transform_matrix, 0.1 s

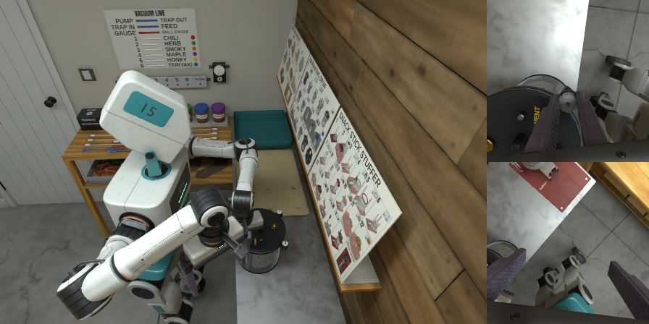R 359 -338 1294, 0 0 -100, -72 -70 0, 128. L 384 -99 1051, 0 0 -100, -90 -44 0, 25. Base. Camera 481 -702 1997, -11 75 -66, 99 15 -1
right matrix: 0.696 -0.718 0.000 0.359 -0.718 -0.696 -0.001 -0.338 0.001 0.001 -1.000 1.294; gripper: 0.128
left matrix: 0.442 -0.897 0.000 0.384 -0.897 -0.442 0.002 -0.099 -0.002 -0.001 -1.000 1.051; gripper: 0.025
base: 0.000 0.000 0.000

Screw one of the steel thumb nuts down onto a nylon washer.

right matrix: 0.696 -0.718 0.000 0.359 -0.718 -0.696 -0.001 -0.338 0.001 0.001 -1.000 1.295
left gripper: 0.040
